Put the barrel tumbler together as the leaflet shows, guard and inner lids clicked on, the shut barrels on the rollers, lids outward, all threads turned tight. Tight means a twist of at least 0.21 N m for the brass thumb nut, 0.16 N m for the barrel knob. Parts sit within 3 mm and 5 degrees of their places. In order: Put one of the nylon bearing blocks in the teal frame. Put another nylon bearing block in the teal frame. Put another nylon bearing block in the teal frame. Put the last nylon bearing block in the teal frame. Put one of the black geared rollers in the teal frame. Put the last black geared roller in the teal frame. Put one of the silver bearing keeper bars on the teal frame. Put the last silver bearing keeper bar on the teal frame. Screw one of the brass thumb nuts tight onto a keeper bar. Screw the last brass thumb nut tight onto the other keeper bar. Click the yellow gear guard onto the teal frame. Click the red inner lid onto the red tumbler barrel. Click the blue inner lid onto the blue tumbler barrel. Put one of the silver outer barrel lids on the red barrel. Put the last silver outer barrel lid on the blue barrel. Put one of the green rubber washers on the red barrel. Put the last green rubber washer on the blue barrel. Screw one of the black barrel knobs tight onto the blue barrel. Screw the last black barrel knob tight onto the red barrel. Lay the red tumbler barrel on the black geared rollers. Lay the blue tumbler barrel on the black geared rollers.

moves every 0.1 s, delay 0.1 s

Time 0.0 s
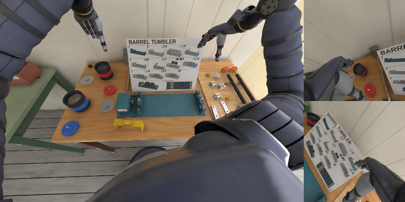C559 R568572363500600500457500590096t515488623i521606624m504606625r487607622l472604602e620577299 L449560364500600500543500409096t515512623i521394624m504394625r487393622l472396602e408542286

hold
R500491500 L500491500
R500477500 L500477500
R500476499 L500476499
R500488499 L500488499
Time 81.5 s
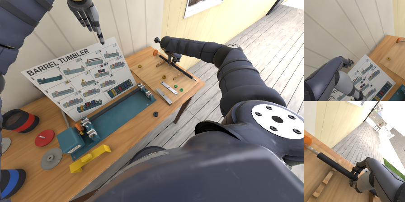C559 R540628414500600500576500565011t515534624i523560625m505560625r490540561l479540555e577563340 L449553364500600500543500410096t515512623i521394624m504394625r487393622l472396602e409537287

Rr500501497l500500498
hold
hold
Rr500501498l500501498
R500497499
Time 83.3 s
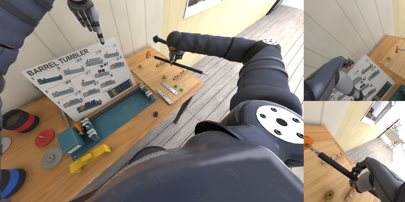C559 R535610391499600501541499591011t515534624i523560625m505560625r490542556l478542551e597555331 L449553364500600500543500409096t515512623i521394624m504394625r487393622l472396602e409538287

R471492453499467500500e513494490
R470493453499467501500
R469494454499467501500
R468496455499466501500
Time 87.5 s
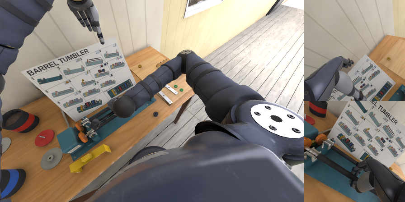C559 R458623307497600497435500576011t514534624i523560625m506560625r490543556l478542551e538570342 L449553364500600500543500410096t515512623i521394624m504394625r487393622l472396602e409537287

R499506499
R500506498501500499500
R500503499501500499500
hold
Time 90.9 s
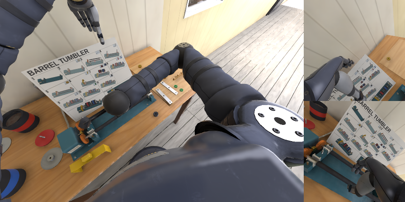C559 R457612306499600500436500576038t515520624i524573625m506573625r490541566l479539560e533564343 L449553364500600500543500410096t515512623i521394624m504394625r487393622l472396602e409538287

hold
Rt500499501i500502501m500499500
Rt500492501i499510502m499491496
Rt500481501i496521501m499478480
Rt500475500i494523500m500473461
Rt500477498i494521497m501482457
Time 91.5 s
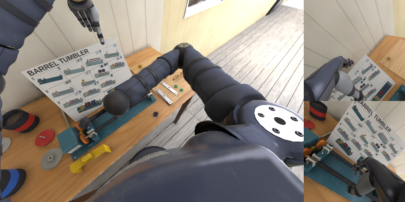C559 R457612306499600500436500576046t515512625i522584627m505562618r490541566l479539560e533564343 L449553364500600500543500410096t515512623i521394624m504394625r487393622l472396602e409538287

Rt500485497i495512497
Rm501498491
Rm500500497
hold
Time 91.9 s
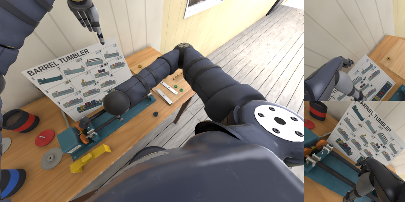C559 R457612306499600500436500576071t515489623i515605624m506543576r490541566l479539560e533564343 L449553364500600500543500410096t515512623i521394624m504394625r487393622l472396602e409538287

R509500506500494500500t500513501i500492501
R526500516500482500500t500516501i500489502m500500499
R540501523500474500500t500514498i500487501
R545501524499471500500t500510492i500488492
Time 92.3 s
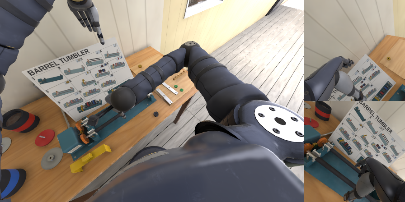C559 R462613310500600500427500568057t515499624i515597625m506544575r490541566l479539560e544562345 L449553364500600500543500410096t515512623i521394624m504394625r487393622l472396602e410538287

R544502524499471500500t501512485i500489489e584483488
R541502524500471500500t501510485i501489483
R539503522500472500500t501512490i501490489
R537503521500474500500i501490494e550481478
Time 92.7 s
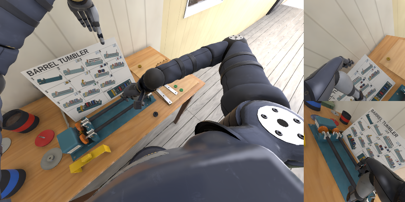C559 R481613320501600500405500530033t516514611i515581614m506544574r490541566l479539560e579556340 L449553364500600500543500409096t515512623i521394624m504394625r487393622l472396602e409538287

R535503522500476500500t500505498i499501502
R534504522499477500500t501509498i501497498m500500498r500500498l500501498
R534505521499476500500t501501500i501497499m500499500r500499501l500501500
R536507521500474500500t500500499i501492497m500500499r500499500l501500500
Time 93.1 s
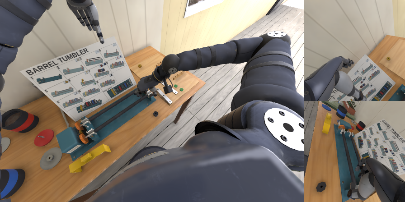C559 R497614329500600500400500494021t516523606i516575609m506544574r490541565l478539559e598549331 L449552364500600500543500409096t515512623i521394624m504394625r487393622l472396602e410537287

R539510522500473500500t500495501i500499500m500500501r500500501
R539514522500473500500t500499501l500500501
R536518521500473500500t500500501e501504499
R526518515500480500500
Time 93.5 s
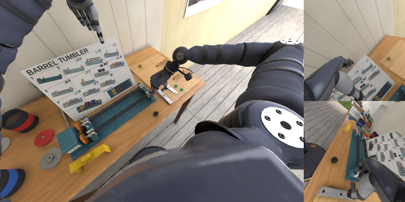C559 R513619339500600500410500456020t517522606i517570607m506543574r490540566l479539559e605552325 L449552364500600500543500410096t515512623i521394624m504394625r487393622l472396602e409537287

R513514507500490500500
R505509502500496499500
R501504500
hold
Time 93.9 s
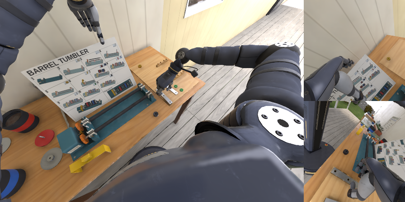C559 R521625343499600500420499440019t517523607i517571607m506543574r490540566l478539560e604554326 L449553364500600500543500410096t515512623i521394624m504394625r487393622l472396602e409537287

R500500500
hold
hold
R500509500
R500517500
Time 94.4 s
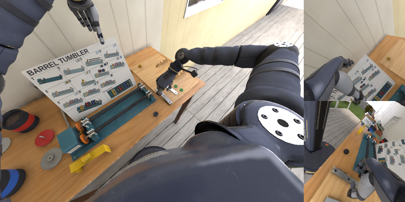C559 R521626343500600500420500440019t517523607i517571607m506543574r490540566l478539560e604554326 L449553364500600500543500410096t515512623i521394624m504394625r487393622l472396602e409537287

R500519500
R500517500501500500500
R500514500
R500512500
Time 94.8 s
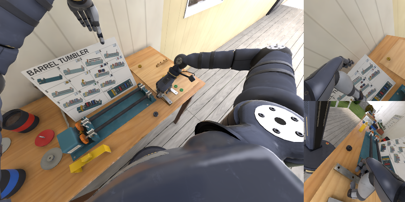C559 R521634343500600500420500440019t517523607i517571607m506543574r490540566l478539560e603557327 L449553364500600500543500410096t515512623i521394624m504394625r487393622l472396602e409537287

R500507500
R500503500
hold
Ri500500501
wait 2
Rt500505500i500495501
hold
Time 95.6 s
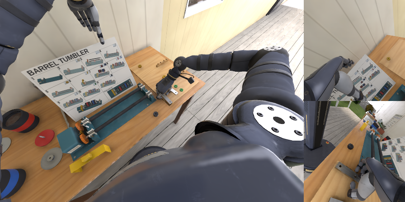C559 R521637344500600500420500440019t517523607i517571607m506543574r490540566l478539560e602558327 L449553364500600500543500410096t515512623i521394624m504394625r487393622l472396602e409537287

Rt501504500
Rt501502500i501495500
Ri501495500
Rt500502500i501495500
